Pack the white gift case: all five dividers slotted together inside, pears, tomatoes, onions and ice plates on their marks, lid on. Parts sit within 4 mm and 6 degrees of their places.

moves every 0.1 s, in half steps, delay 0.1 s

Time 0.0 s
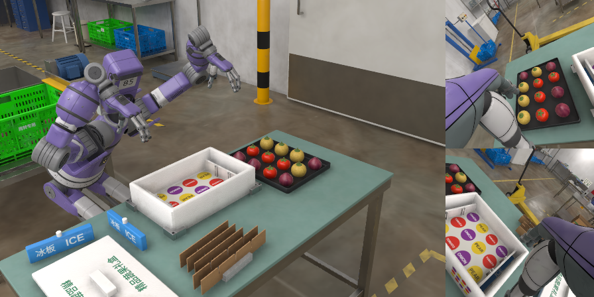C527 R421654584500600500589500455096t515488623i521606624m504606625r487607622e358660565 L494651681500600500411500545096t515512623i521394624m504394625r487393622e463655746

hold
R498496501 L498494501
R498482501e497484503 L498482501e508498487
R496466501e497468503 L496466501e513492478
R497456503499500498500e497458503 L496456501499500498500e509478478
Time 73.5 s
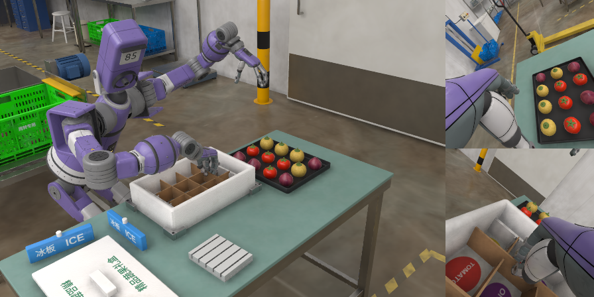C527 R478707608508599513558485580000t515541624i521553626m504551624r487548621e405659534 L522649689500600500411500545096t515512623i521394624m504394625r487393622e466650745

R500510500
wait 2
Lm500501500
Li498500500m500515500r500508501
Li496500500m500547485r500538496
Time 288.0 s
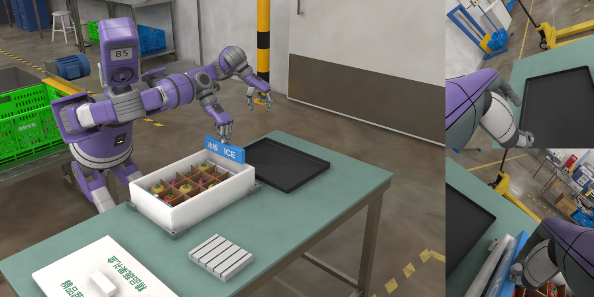C527 R495679621500600500569500427005t515530624i516556625m507545563r489543555e419632591 L530667662499600500404499529031t515485624i515421625m506457574r490460566e495649738

hold
R506504498503502501500
R507512495503506501500
R506524498503504501500
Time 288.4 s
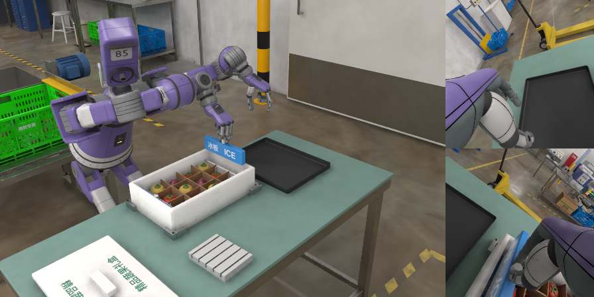C527 R496680620500600501568501427005t515531624i516556625m507545563r489543555e419632591 L530667662499600500404499529031t515485624i515421625m506457574r490460566e495649738

R503532501
R503532503
R504530505
R503522503
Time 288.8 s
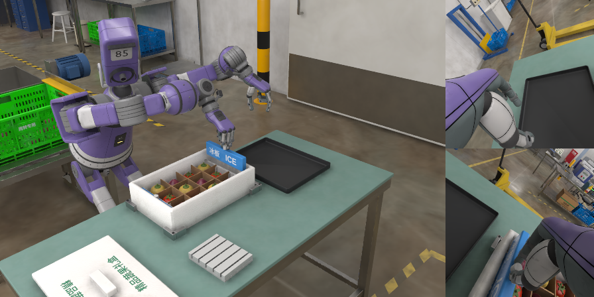C527 R496686620499600502567502426005t515531624i516556625m507545563r489543555e420636591 L530667662499600500404499529031t515485624i515421625m506457574r490460566e495649738

R503516503
R501516502
R500516500
R500514500e503518497
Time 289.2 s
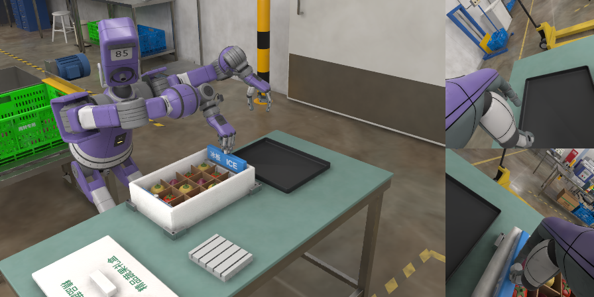C527 R497691621499600502567502426005t515531624i516556625m507545563r489543555e421638591 L530667662499600500404499529031t515485624i515421625m506457574r490460566e495649738

R500512500e502522495
R498508501e504514499
Re502506499
hold
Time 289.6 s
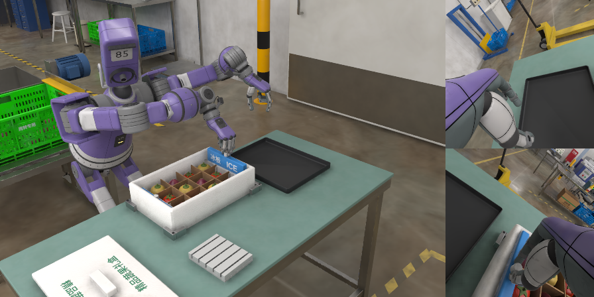C527 R497693621499600502567502426005t515531624i516556625m507545563r489543555e422642590 L530667662499600500404499529031t515485624i515421625m506457574r490460566e495649738

hold
R500512500
R500526500
R500534500497500499500e503528497 Le500500500
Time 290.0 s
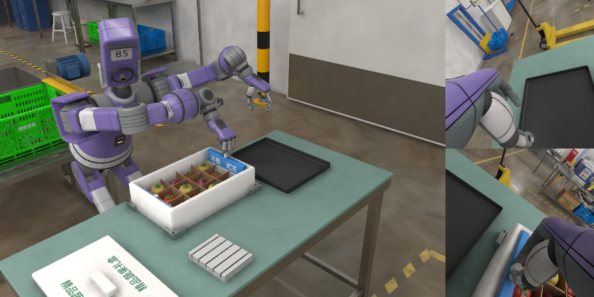C527 R497695621499600502567502426005t515531624i516556625m507545563r489543555e422643590 L530667662499600500404499529031t515485624i515421625m506457574r490460566e495649738

R500534500e506536498
R500528500e503532497
R500520500e501520497
Re499506498
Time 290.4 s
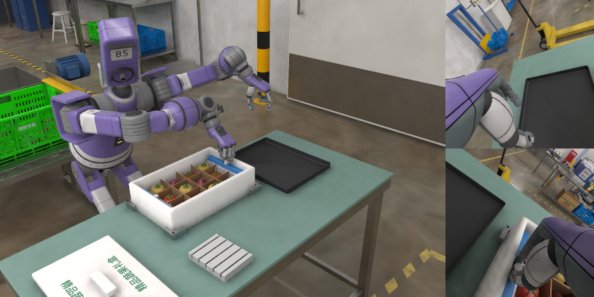C527 R497702621500600501567501426005t515531624i516556625m507545563r489543555e423650589 L530667662499600500404499529031t515485624i515421625m506457574r490460566e495649738

R500500500499500498500
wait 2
R500500500t501508498i501494498
Rt501500500i500499500
Rt500499500i500501500
Rt500498500i500501500
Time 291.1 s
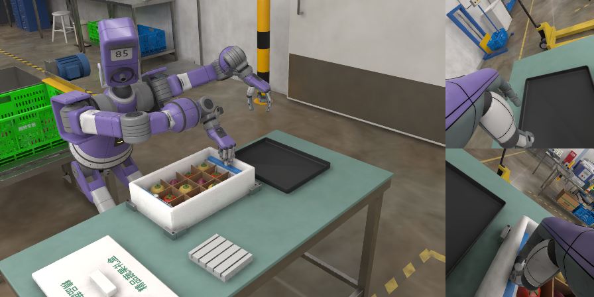C527 R497703621501600500567500426007t515530624i516557625m507545563r489543555e423650589 L530667662499600500404499529031t515485624i515421625m506457574r490460566e495649738

Rt500498500i500502500
Rt500498500i499503500
Rt500496500i499509500m500499504r500498504
Rt500498500r501497506
Rt501500500m500499508r501497507
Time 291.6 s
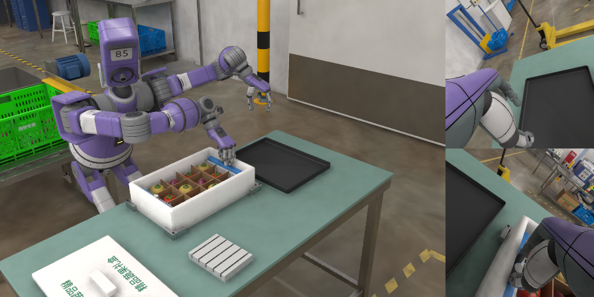C527 R497703621501600500567500426013t515526624i515563625m507544565r489542558e423650589 L530667662499600500404499529031t515485624i515421625m506457574r490460566e495649738

Rm499500505r500499506
Rt500501500m499501504r500500504
Rm500500502
R500492500m500500502r500500501
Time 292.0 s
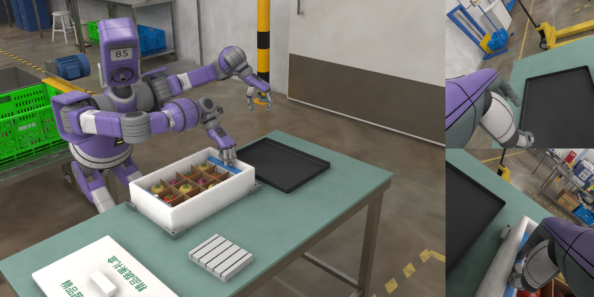C527 R497703621501600500567500426014t515526624i515567625m506544571r490540565e423650589 L530667662499600500404499529031t515485624i515421625m506457574r490460566e495649738

R500478500m500500502r500500501
R500458500m500500502
R500438500m500500502
R500430500
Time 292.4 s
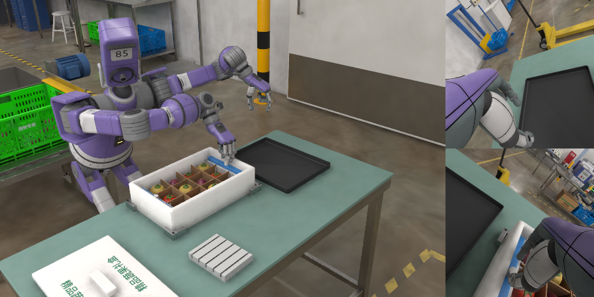C527 R497696621501600500567500426014t515526624i515567625m506544573r490540566e422648589 L530667662499600500404499529031t515485624i515421625m506457574r490460566e495649738

R500434500e496460508
R500444500e495458508
R500458500e495458510
R500474500e497468510
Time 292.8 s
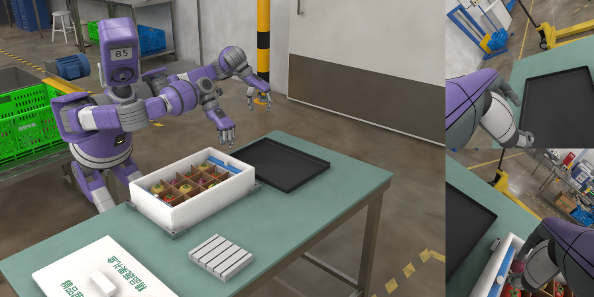C527 R497683621501600500567500426014t515526624i515567625m506544574r490540566e421640590 L530667662499600500404499529031t515485624i515421625m506457574r490460566e495649738

hold
hold
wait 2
B501499500
B507495500
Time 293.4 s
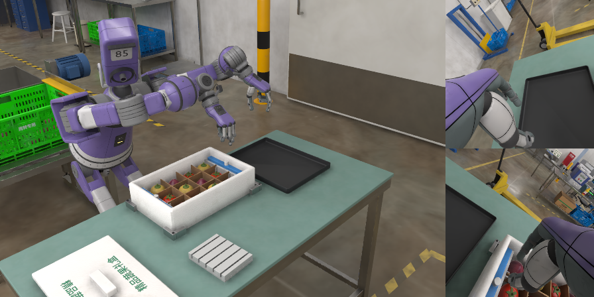C527 R497681621500600500567500426014t515526624i515567625m506544574r490540566e421636591 L530667662499600500404499529031t515485624i515421625m506457574r490460566e495649738

B517487499
B526480498
B530477497
B526480497
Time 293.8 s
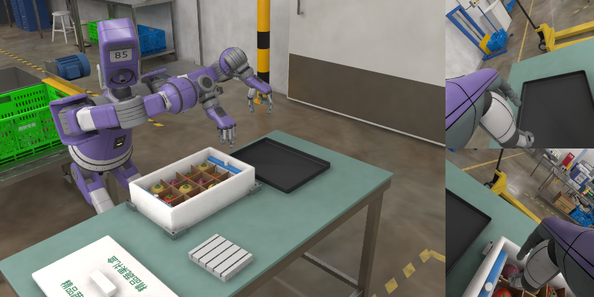C527 R498681613500600500567500426014t515526624i515567625m506544574r490540566e421636583 L531667654499600499405500530031t515485624i515421625m506457574r490460566e496649730

B515488498
hold
hold
hold
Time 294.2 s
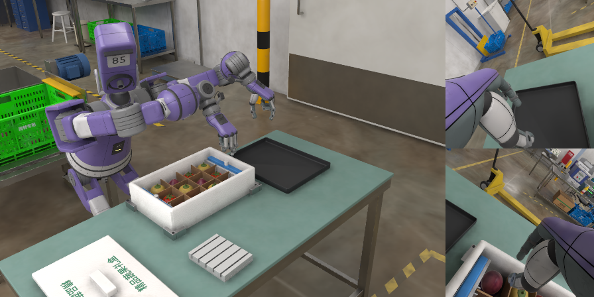C527 R498681602500600501566500425014t515526624i515567625m506544574r490540566e422636573 L532667643499600500405499530031t515485624i515421625m506457574r490460566e497649719

hold
hold
hold
hold
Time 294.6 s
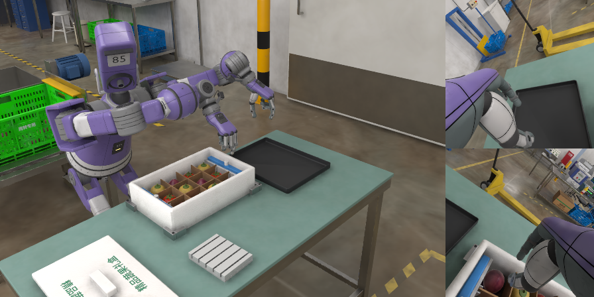C527 R498681603500600500566500425014t515526624i515567625m506544574r490540566e422636574 L532667644499600500405499530031t515485624i515421625m506457574r490460566e497649720

Rt500499501i500502501m500500501
Rt500491502i500511502m499501510
Rt500478502i503523502m498514535
Rt500469499i506531499m499537546
Rt500471497i505524497m499557536
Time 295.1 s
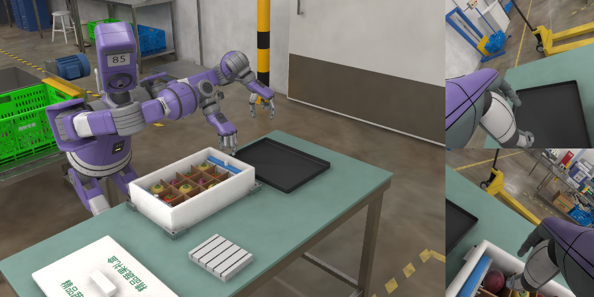C527 R498681603500600500566500425031t515516626i516580628m505545590r490540566e422636574 L532667644499600500405499530031t515485624i515421625m506457574r490460566e497649720

Ri506514497m502547515
Rm502526501
Rm501510499
hold
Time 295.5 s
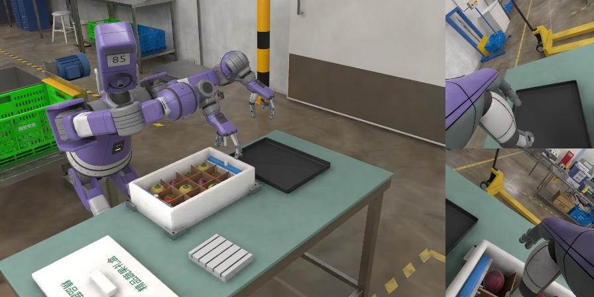C527 R498681603500600500566500425096t515489623i523604625m506603626r490540566e422636574 L532667644499600500405499530031t515485624i515421625m506457574r490460566e497649720

hold
hold
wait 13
R486504479500508500500t500508502i500498501m500498500
R470506458500516500500t500514502i500493501m500492500
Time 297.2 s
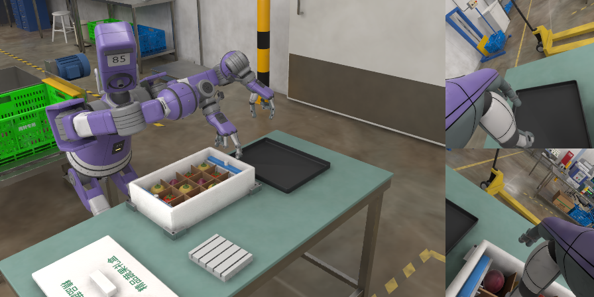C527 R498681603500600500566500425096t515488623i524604625m506607625r490540566e422636574 L532667644499600500405499530031t515485624i515421625m506457574r490460566e497649720

R456508437500522500500t500516501i500489500m500488500
R447512424500526500500t500512500i500490499m500488500
R442514417500528500500t500511500i500491499m500488500e454498451
R440512416501530502500i500489500m500488500
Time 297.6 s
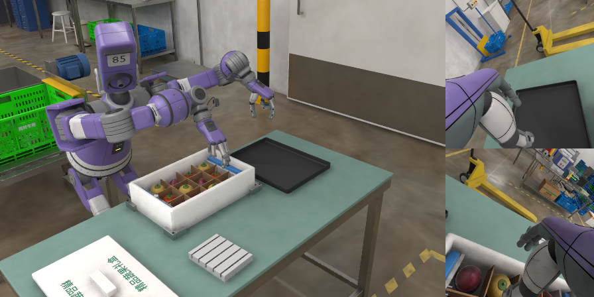C527 R488683588501600500552500415071t515506624i524591625m506593625r490540566e415637565 L532667644499600500405499530031t515485624i515421625m506457574r490460566e497649720

R439510414501532502500t500508500i500488500m500488500
R442514415501532502500i500494500m500494500
R440514411500532500500i500496500m500495500e442504457
R438512412498530501500t500499500i500499500m500499500e439482467
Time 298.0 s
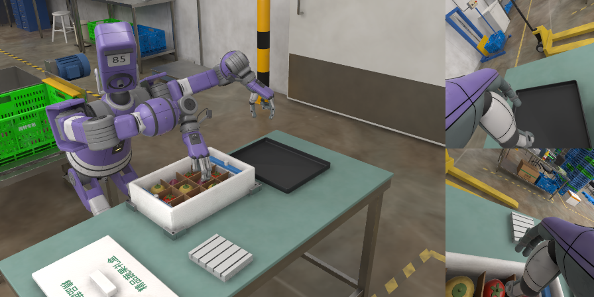C527 R475686569501600501530500405051t515515624i524580625m506581625r490540566e404638554 L532667644499600500405499530031t515485624i515421625m506457574r490460566e497649720

R439512414499530503500t500504500i500497500m500497500r500500499e443486472
R440512416501532502500t500501500i500499500r500499500e445502471
R440512416500532500500t500504500i500498500m500497500r500500499e443508472
R438514412500530500500t500499500i500500501m500499500r500500501e446512475
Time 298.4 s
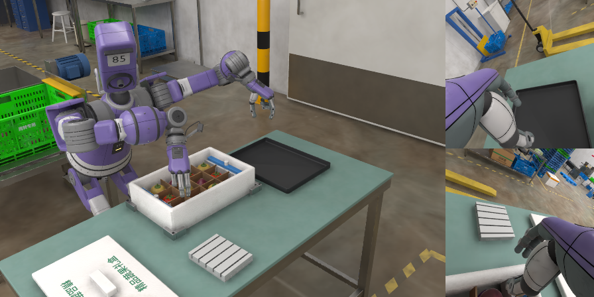C527 R462688550501600500507500400046t515517625i524577625m506578625r490540566e391637547 L532667644499600500405499530031t515485624i515421625m506457574r490460566e497649720

R441512413498530501500i500501500e448510479
R442512415498530501500t500499500i500501500e453510483
R438512412501532502500e451514484
R438514412501532502500e455512487
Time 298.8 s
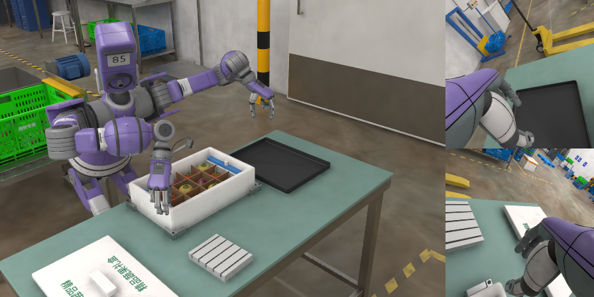C527 R449691531501600500485500401046t515516625i524578625m506577625r490540566e380639542 L532667644499600500405499530031t515485624i515421625m506457574r490460566e497649720

R439514414500532500500e460512489
R439512414498532501500i500499500e461512491
R440512416498530501500e468514493
R441514413500530500500e473510495
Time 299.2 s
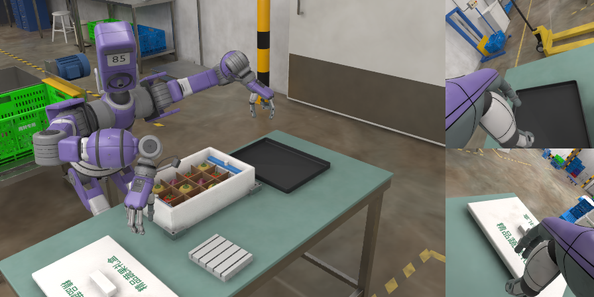C527 R437694514500600500464500407046t515516625i524578626m506577625r490540566e370642540 L532667644499600500405499530031t515485624i515421625m506457574r490460566e497649720

R442514415500530500500
R442510415498530501500
R440512417498530501500
R444512420498528501500
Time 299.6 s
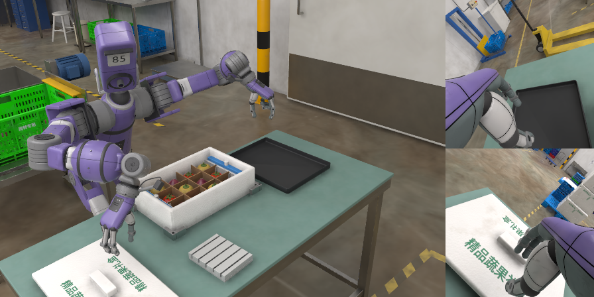C527 R424697496500600501444501417046t515516625i524577626m506577625r490540566e366645539 L532667644499600500405499530031t515485624i515421625m506457574r490460566e497649720

R452512432498524501500
R463514445498520501500e512506498
R477520466498512501500
R490524484500506500500
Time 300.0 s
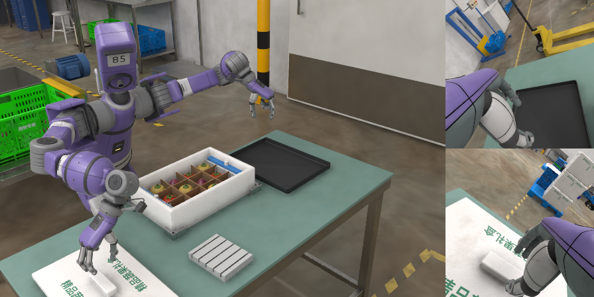C527 R413700479500600500428500430046t515516625i524577626m506577625r490540566e367648538 L532667644499600500405499530031t515485624i515421625m506457574r490460566e497649720

R496518495500502500500
hold
hold
hold
R500516500
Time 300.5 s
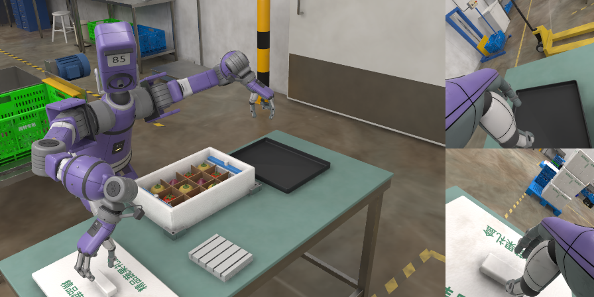C527 R412703478500600500427500431046t515516625i524577626m506577625r490540566e368649538 L532667644499600500405499530031t515485624i515421625m506457574r490460566e497649720

R500532500
R500542500
R500542500
R500534500
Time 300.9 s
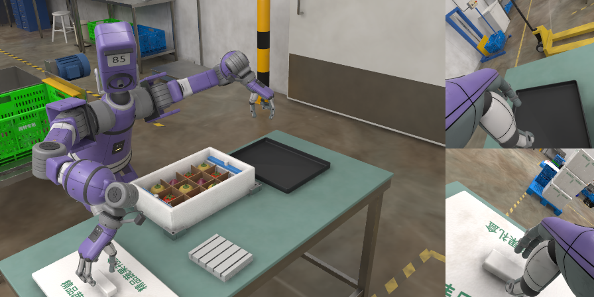C527 R412709478500600500427500431046t515516625i524577626m506577625r490540566e368652538 L532667644499600500405499530031t515485624i515421625m506457574r490460566e497649720

R498524501
R500512500
R500504500
hold
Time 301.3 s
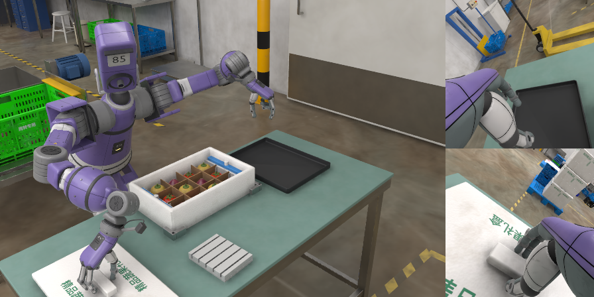C527 R412714478500600500427500431046t515516625i524577626m506577625r490540566e368655538 L532667644499600500405499530031t515485624i515421625m506457574r490460566e497649720

hold
Rt500505500i500495500m500495500
hold
Rt500505500i500495500m500495500
Rt500505500i500495500m500495500
Rt500504500i500495500m500495500
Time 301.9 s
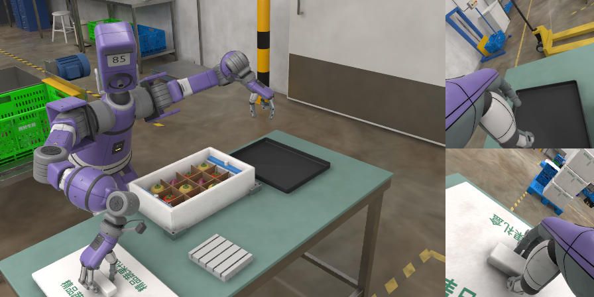C527 R412714478500600500427500431036t515521625i524572626m506572625r490540566e368655538 L532667644499600500405499530031t515485624i515421625m506457574r490460566e497649720

Rt500505500i500494500m500495500
Rt500500499i500494500m500498500
Rt501511497i499495498m500496498r500500499
Rt502522494i499492497m500492496r500500497
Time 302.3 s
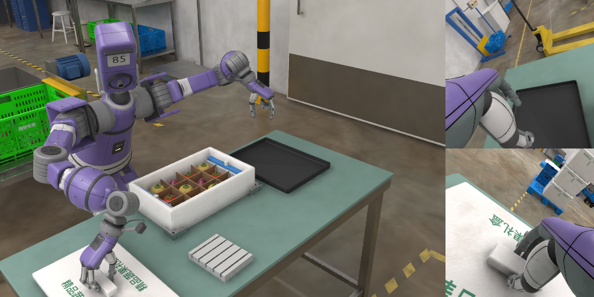C527 R412714478500600500427500431030t515523625i524567626m506568626r490540566e368655538 L532667644499600500405499530031t515485624i515421625m506457574r490460566e497649720

Rt503531490i498488496m500488495
Rt503528491i498487496r500500497
Ri498486496m500487495r500500497
R500486500r500500497
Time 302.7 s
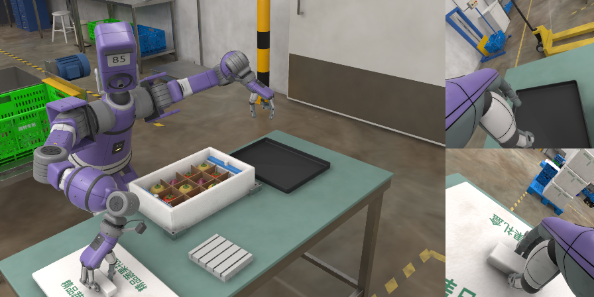C527 R412714478500600500427500431027t515526624i523567625m506567625r490540563e368655538 L532667644499600500405499530031t515485624i515421625m506457574r490460566e497649720

R500462500m499487495r500500497
R500436500e495464504
R500412500r500501497
R503400509500498500500
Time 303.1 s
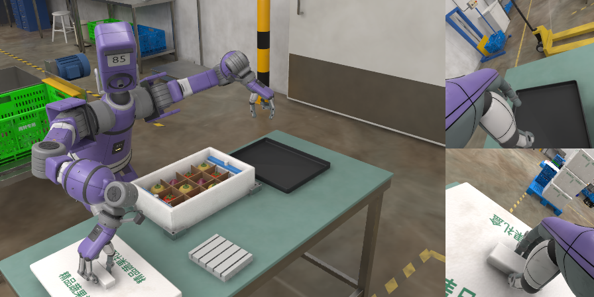C527 R412704478500600500427500431027t515526624i523567625m506567625r490540559e367651538 L532667644499600500405499530031t515485624i515421625m506457574r490460566e497649720

R511402524500492500500
R523418545500482500500r500501498
R534448571500472500500e474468505
R542474587500466500500e474480503
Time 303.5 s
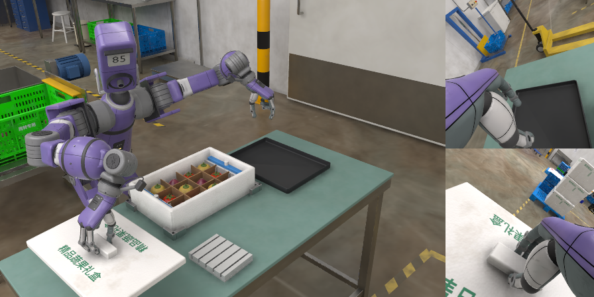C527 R415685485500600500434500425027t515526624i523567625m506567625r490542556e365642539 L532667644499600500405499530031t515485624i515421625m506457574r490460566e497649720

R545490594500462500500e479490501
R547500594503462501500t502527491r500501500e488492502
R547504594503464501500e499492503
R547504596502464499500e505492502
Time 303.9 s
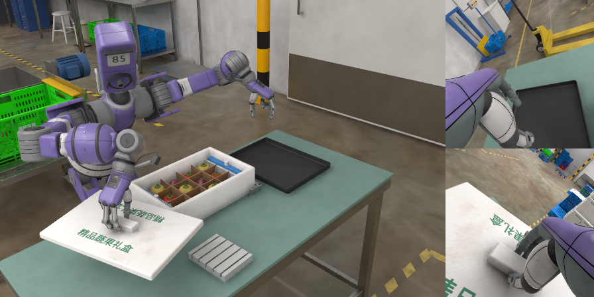C527 R425683505500600499457500410027t515526624i523567625m506567625r490543556e361639540 L532667644499600500405499530031t515485624i515421625m506457574r490460566e497649720

R547502596502462499500
R547502596500462500500
R547504594500462500500
R547504594503464501500e529490504
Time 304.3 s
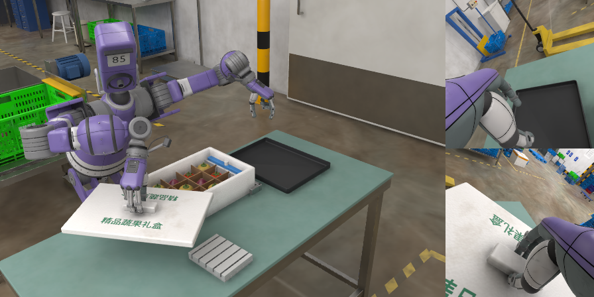C527 R435684526500600499484499401027t515526624i523567625m506567625r490543556e363637540 L532667644499600500405499530031t515485624i515421625m506457574r490460566e497649720

R547502596503462501500e534486507
R545502594502462499500e539488509
R545502594502462499500e542490510
R544502593500464500500e546492511
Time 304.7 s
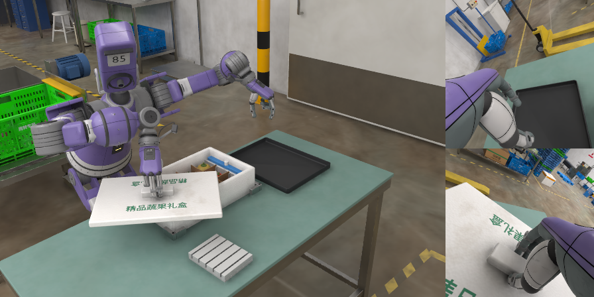C527 R444684547500600500512500401027t515526624i523567625m506567625r490543556e371635541 L532667644499600500405499530031t515485624i515421625m506457574r490460566e497649720

R547502596500462500500e554494514
R547502594502464499500e553492517
R547502594502464499500e557492522
R545500594502462499500e556492525
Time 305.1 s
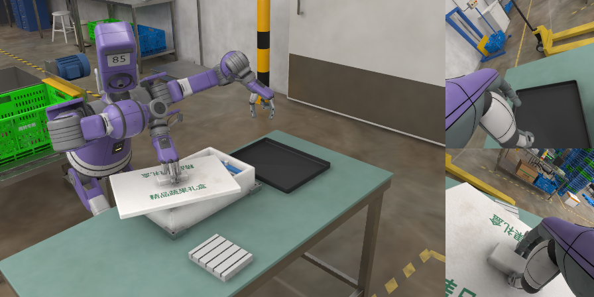C527 R454685567500600500539500408026t515526624i523567625m506567625r490543556e382633545 L532667644499600500405499530031t515485624i515421625m506457574r490460566e497649720

R543500591500464500500e556494526
R539500579500468500500e549496525
R533502569502472499500e542500523
R527502556502478499500e535502519
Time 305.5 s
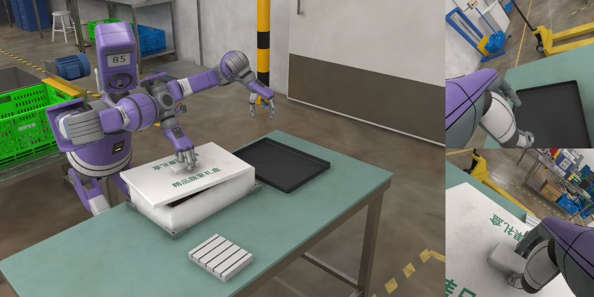C527 R463685586500600500561500421026t515526624i523567625m506567625r490543556e394632551 L532667644499600500405499530031t515485624i515421625m506457574r490460566e497649720

R519500540500484500500e525498516
R513500523500490500500
R505500509
hold
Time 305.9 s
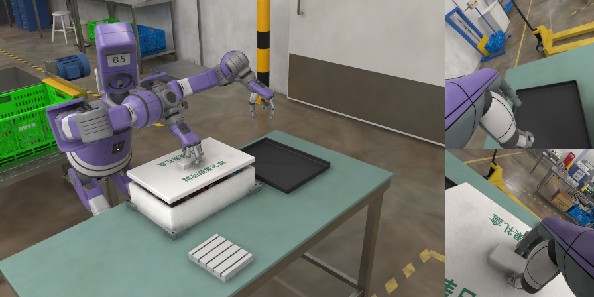C527 R467685593500600500569500428026t515526624i523567625m506567625r490543556e400632554 L532667644499600500405499530031t515485624i515421625m506457574r490460566e497649720

hold
R500510500502500499500
R501522502
R500524500
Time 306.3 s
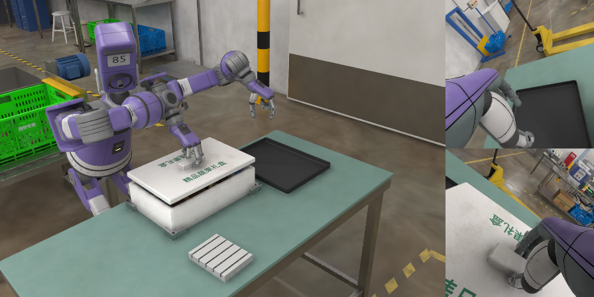C527 R467686594500600500569500428026t515526624i523567625m506567625r490543556e400632554 L532667644499600500405499530031t515485624i515421625m506457574r490460566e497649720

R500520500
R500516500
R500514500
hold
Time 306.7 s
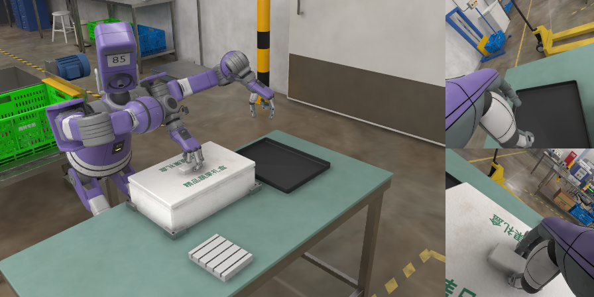C527 R467691594500600501569500428026t515526624i523567625m506567625r490543556e401635553 L532667644499600500405499530031t515485624i515421625m506457574r490460566e497649720

hold
R500504500t501521494i499489497m500490497
Rt500507498i500496499m500497499
Rt500499500i500501500m500501500
Rt500499500i500501500m500501500
Rt500499500i500502500m500502500
Rt500498500i500502500m500502500
Rt500495500i500506500m500506500r500499502
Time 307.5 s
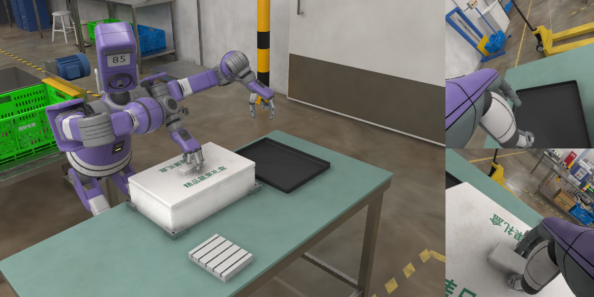C527 R467691594500600501569500428031t515523624i524569625m506569625r490543556e401635553 L532667644499600500405499530031t515485624i515421625m506457574r490460566e497649720

Rt500489500i500512500m500510500r500499505
Rt500488500i500513500m500508500r500499505
Ri500511500m500505500r500499506
Rt500499500m500503500r500499505
